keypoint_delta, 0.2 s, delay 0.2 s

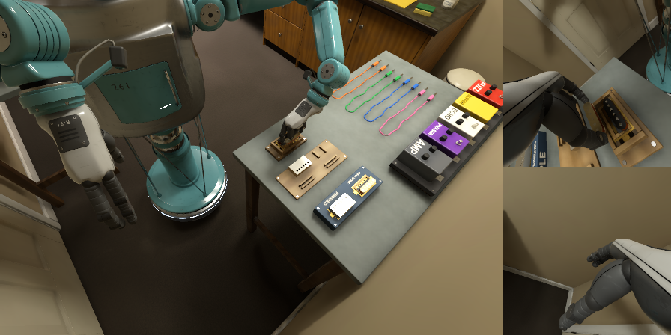R -205 351 181, 0 100 0, 36 0 -93, 96, tips 15 -12 123, 21 106 124, 4 106 125. L 135 627 508, 0 100 0, 76 0 65, 41, tips 15 -8 124, 15 -83 125, 6 -44 63. Base. Camera 700, 0 85 53, 100 -1 0

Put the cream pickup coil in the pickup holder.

R501500500 L499509512486500490509499510t500490500i501510499m500500500 B500500500
